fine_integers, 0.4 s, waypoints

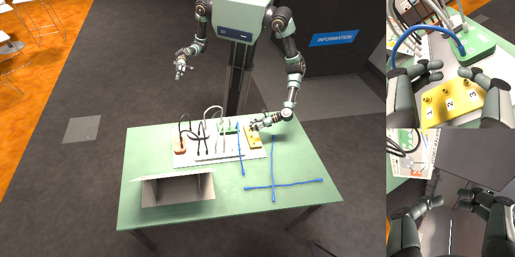R 533 -161 421, 90 44 -1, -17 36 92, 23, tips 0 -20 129, 12 19 131, -12 20 131. L 423 281 104, 45 -78 -43, -86 -26 -43, 23, tips 0 20 129, 12 -20 131, -12 -20 130. Base. Camera 1335 420 1188, -53 -33 -78, -49 87 -4
53311,-16097,42098,5965,16245,12394,2294,0,-2044,12940,1152,1949,13096,-1151,1972,13092,42290,28135,10448,17514,-17033,14773,2308,0,2039,12911,1152,-1994,13101,-1151,-1963,13047,0,0,0

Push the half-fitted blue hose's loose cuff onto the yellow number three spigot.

52893,-16174,42272,5946,16211,12404,2290,0,-2028,12945,1152,1940,13104,-1152,1981,13084,41968,28060,10604,17504,-17056,14810,2330,0,2033,12913,1151,-2040,13029,-1151,-1951,13036,1789,330,52
